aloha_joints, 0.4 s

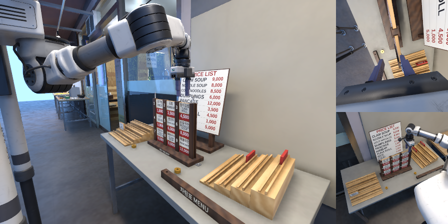R joints 61 104 -81 99 -75 96 -49, 736 -77 339, 1 0 -100, 100 0 1, 44. Torso joints 657. Base. Camera 229 -631 391, 59 79 -18, 80 -60 -1
[1.057, 1.823, -1.412, 1.734, -1.303, 1.672, -0.861, 0.40, 0.657, 0.000, 0.000, 0.000]

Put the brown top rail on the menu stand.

[1.332, 1.712, -1.465, 2.049, -1.403, 1.599, -0.845, 0.40, 0.657, 0.000, 0.000, 0.000]
